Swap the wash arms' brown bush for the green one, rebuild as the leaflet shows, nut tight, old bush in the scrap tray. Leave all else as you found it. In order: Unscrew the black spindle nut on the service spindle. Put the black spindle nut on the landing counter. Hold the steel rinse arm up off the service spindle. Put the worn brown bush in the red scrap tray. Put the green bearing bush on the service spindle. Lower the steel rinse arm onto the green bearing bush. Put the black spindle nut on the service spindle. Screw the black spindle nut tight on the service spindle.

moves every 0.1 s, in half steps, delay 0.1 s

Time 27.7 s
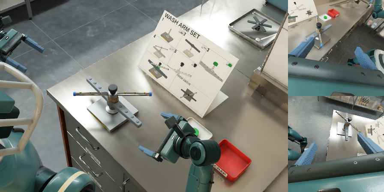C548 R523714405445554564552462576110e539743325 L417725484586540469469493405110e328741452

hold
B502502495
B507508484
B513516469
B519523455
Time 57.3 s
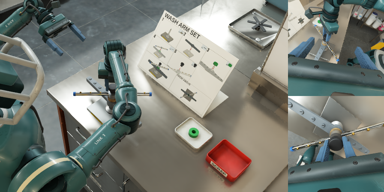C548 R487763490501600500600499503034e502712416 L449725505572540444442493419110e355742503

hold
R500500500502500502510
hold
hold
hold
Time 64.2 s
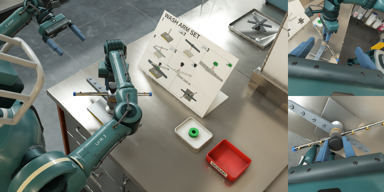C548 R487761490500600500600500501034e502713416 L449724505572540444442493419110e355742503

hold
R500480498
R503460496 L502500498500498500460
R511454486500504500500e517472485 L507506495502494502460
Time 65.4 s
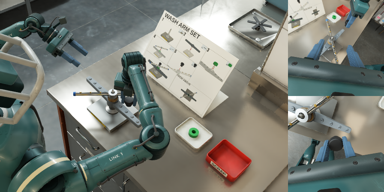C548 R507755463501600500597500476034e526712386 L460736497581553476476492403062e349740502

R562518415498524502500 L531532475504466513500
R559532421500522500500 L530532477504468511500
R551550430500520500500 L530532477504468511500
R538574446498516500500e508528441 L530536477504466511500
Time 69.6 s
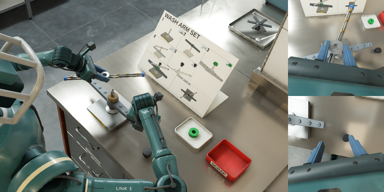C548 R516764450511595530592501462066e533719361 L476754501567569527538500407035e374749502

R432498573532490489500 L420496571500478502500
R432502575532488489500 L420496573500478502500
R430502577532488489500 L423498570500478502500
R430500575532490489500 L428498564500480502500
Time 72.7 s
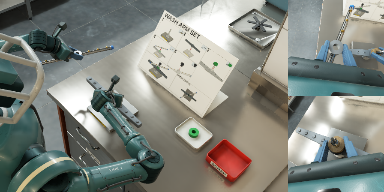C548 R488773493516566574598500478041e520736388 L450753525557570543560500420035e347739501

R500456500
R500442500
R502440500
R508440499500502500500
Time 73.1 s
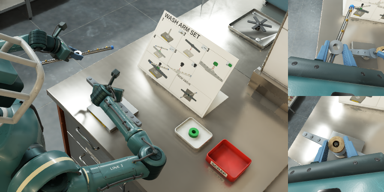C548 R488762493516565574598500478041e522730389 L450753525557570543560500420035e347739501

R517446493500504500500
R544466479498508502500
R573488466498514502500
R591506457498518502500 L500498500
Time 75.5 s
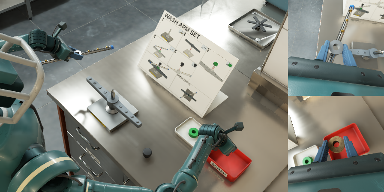C548 R606775437557576532549501413041e532726356 L450753525557570543560500420035e347739501

R518544489
R502528498
hold
hold
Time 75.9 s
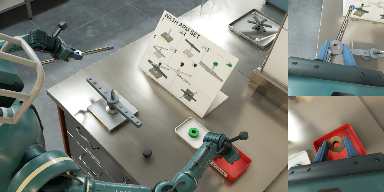C548 R608781436558576531547500412041e531729358 L450753525557570543560500420035e347739501

hold
R501518504
R503538507
R501550508
R501548506500498498500
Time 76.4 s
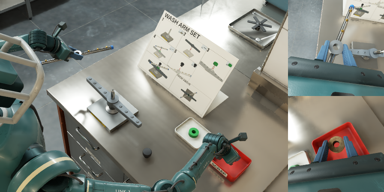C548 R609787437557576531547500412041e530732362 L450753525557570543560500420035e347739501

R501538504
R500526502500500500517
R500512500
hold
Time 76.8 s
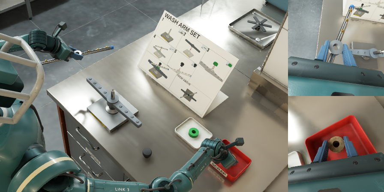C548 R609794438558576531548500412045e529734364 L450753525557570543560500420035e347739501

hold
hold
hold
R496478499500500500508e506482487
R492452499
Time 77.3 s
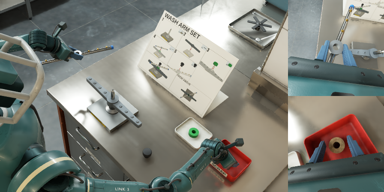C548 R608794438557576531548500412058e530733363 L450753525557570543560500420035e347739501

R481428503500498500500
R465422514502494498500
R441448534505488497500
R418486552505484495500
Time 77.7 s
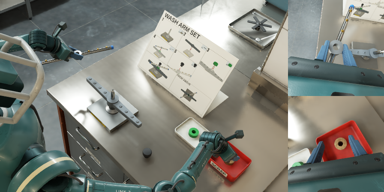C548 R603779440558574534550500414066e532727356 L450753525557570543560500420035e347739501

R406510563505480493500 L500500500
R406516563505480493500
R408518561505482493500
R413516558505482493500
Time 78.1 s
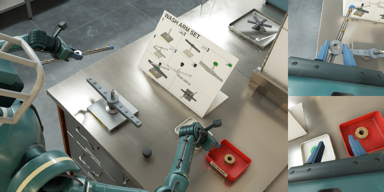C548 R583780453556569545562500421066e531731356 L450753525557570543560500420035e347739501

R431512547505486495500
R452508532503490496500
R475504516
hold
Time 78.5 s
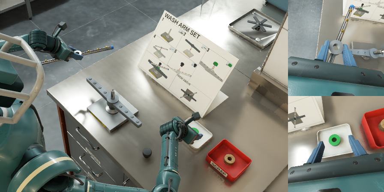C548 R569783462555566552569500428066e530734358 L450753525557570543560500420035e347739501

R500500500
R500500500
R502502502502500500494
R508516510
R517530517
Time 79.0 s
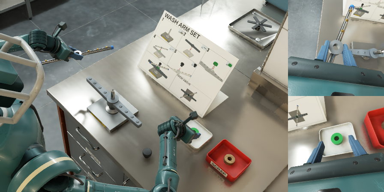C548 R570783462555565552569501428061e529735359 L450753525557570543560500420035e347739501

R520538522
R520540522
R517538517
R514530513
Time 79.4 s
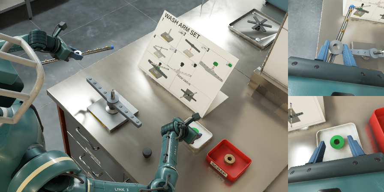C548 R573790467554566552569501428060e528737365 L450753525557570543560500420035e347739501

R509516508
hold
hold
R500500498500500500468
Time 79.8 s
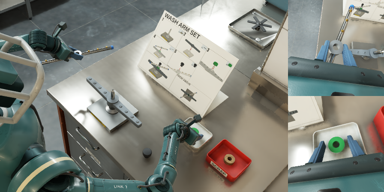C548 R575795468554566552569500428060e527739368 L450753525557570543560500420035e347739501

hold
R500500500
hold
hold
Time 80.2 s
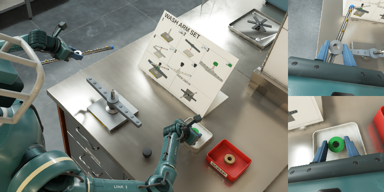C548 R575795468554566552569500428042e527739368 L450753525557570543560500420035e347739501

hold
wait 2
R498478502
R493454503
R485430505500498500500
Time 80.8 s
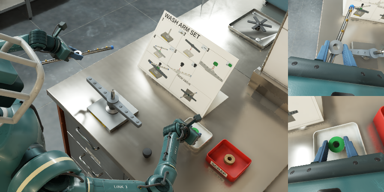C548 R575793468554566552569500428041e527738368 L450753525557570543560500420035e347739501

R472418507500494500500
R453418514500490500500
R431430520500488500500
R414444525498484500500e507472505
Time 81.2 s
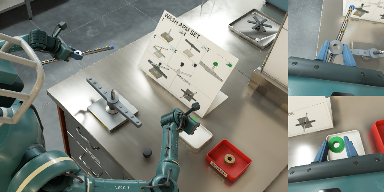C548 R567775471552565555573500431041e530730365 L450753525557570543560500420035e347739501

R407454530500480500500
R403460530500480502500
R403460530500480502500
R403460530500480500500
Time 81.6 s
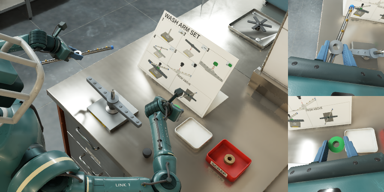C548 R546764477543566562582500442041e531726367 L450753525557570543560500420035e347739501

R406460528500480500500
R404462528500480500500
R403464530500480500500
R399472529500480502500
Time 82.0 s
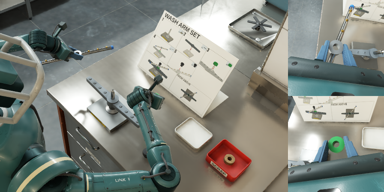C548 R525756483534566567589500455041e530724374 L450753525557570543560500420035e347739501

R397480529500480502500
R397490531502480500500
R397498529500480500500
R408506526500482500500
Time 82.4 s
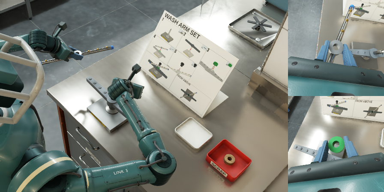C548 R502752489523566572595500469041e526723384 L450753525557570543560500420035e347739501

R423512521500486500500
R451526512500492500500
R479532504500496500500
R494522501
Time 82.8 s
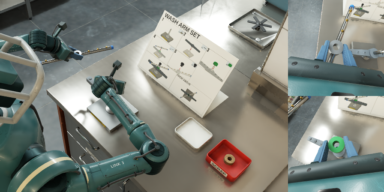C548 R489755493517566573597499477041e523725390 L450753525557570543560500420035e347739501

hold
R500500500
hold
hold
R500504500
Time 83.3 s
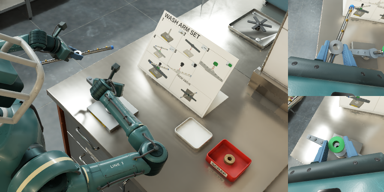C548 R488758493517566573598500478041e522727390 L450753525557570543560500420035e347739501

R500508500
R500510500
R500512500
R500512500
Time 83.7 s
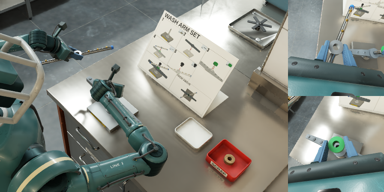C548 R488760494517566573598500478041e522728390 L450753525557570543560500420035e347739501

R500512500
R500510500
R500510500
R500510498
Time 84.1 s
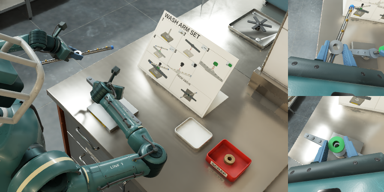C548 R488763494517566574598500478041e522729390 L450753525557570543560500420035e347739501

R498512498
R500512500
R500512500
R500510500
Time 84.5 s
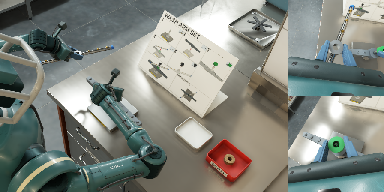C548 R488765493517566574598500478041e522731389 L450753525557570543560500420035e347739501

R500512500
R500512500
R500512500
R500510500
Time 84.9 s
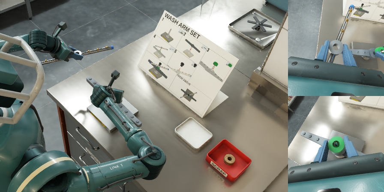C548 R488768493517566574598500478041e521732389 L450753525557570543560500420035e347739501

R500510500
R500510500
R500512500
R500512500
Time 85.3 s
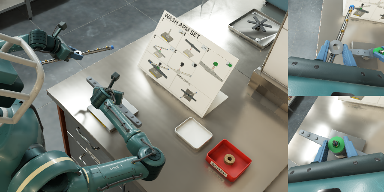C548 R488770493517566574598500478041e521733389 L450753525557570543560500420035e347739501

R500512500
R500510500
R500510500
R500510500
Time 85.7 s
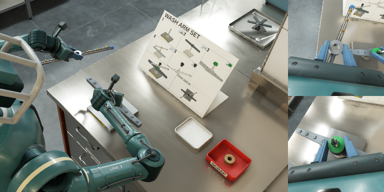C548 R488772494517566574598500478041e521734389 L450753525557570543560500420035e347739501

hold
hold
R500502498500500502517
hold
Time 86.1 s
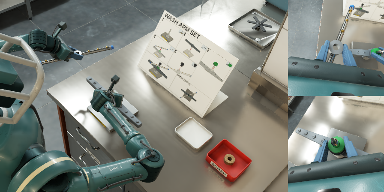C548 R488773494517565574598500478041e521735389 L450753525557570543560500420035e347739501

R500500500500500500500
hold
R500500500500500500506
R498488489
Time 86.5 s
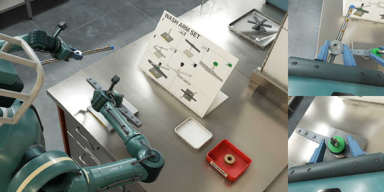C548 R488773493516566574598500478064e521735389 L450753525557570543560500420035e347739501

R496470477
R501454458496502501500
R513448437489504502500
R534462425481506507500 L512500488500502500500
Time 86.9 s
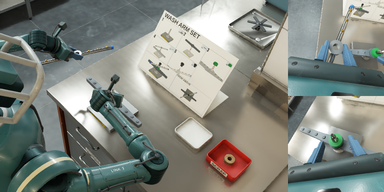C548 R489765484517568571597500477064e525730383 L450753525557570543560500420035e347739501

R554486422472510511500 L531500473500508500500
R567500422467512513500 L555502453500514500500
R568504423465512512500 L572502438500520498500
R567502422465510512500 L582502427502522498500
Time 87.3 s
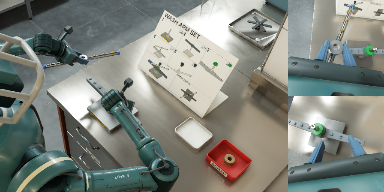C548 R502763467515584552595502469064e531722372 L460754516562570537552500414035e358745502

R567502420467512513500 L585502424502522498500
R567504420467512513500 L585502422500524498500
R567504422465512512500 L585502424500524498500
R561518430465512512500 L577506430500522498500
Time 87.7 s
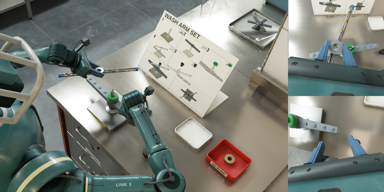C548 R515764452511594532592503461064e533719363 L477755501567569528538500408035e372749502

R552538436467512513500 L565512440500518498500
R537562450470510511500 L543524461500512498500
R520584467474508510500 L520534479500506498500
R507580483480506509500 L505528493
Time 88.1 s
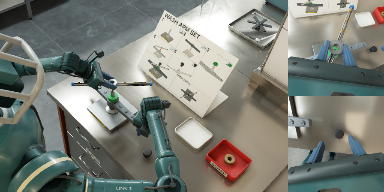C548 R525777439503600506588501452064e533721360 L489760490571568520527500404035e385754499

R501560494489504506500
R500534498494502501500
R500514500498500500500 L498500500
R500502500
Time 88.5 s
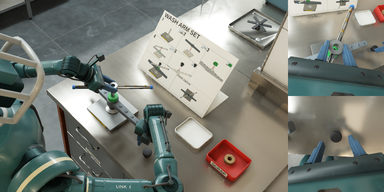C548 R525786438500600500587500451064e532725362 L489761490571568520527500404035e385755498

hold
hold
hold
R500500500500500500490 L500500500
R500504500 L500504500
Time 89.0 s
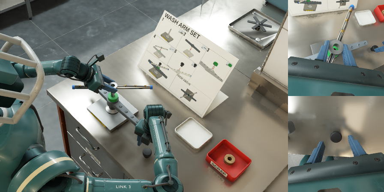C548 R525786438500600500587500451058e532725362 L489761490571568520527500404035e385755498

R500508500 L500508500
R500510500 L500510500
R500510500 L500510500
R500512500 L500510500
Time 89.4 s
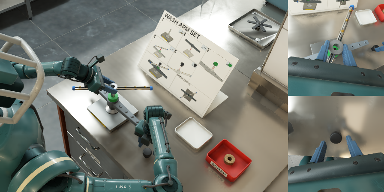C548 R525788438500600500587500451054e532726362 L489763490571568520527500404035e384756498

R500512500 L500510500
R498510500 L500510500
R498510500 L500510500
R500512500 L500512500
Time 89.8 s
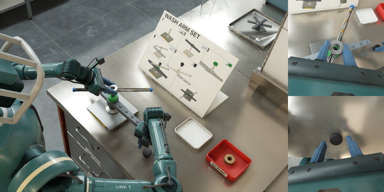C548 R525790438500600500587500451054e531727362 L489766490571568520527500404035e383756497

R500512500 L498512500
R500510500 L498510500
R500510500 L500510500
R500510500 L500510500
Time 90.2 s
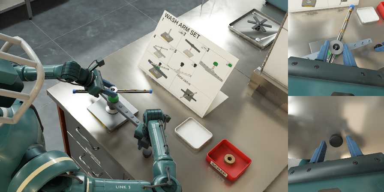C548 R525792438500600500587500451054e531728362 L489768490571568520527500404035e382757496

R500510498 L500510500
R500510498 L500512500
R500512500 L500512500
R500512500 L500510500
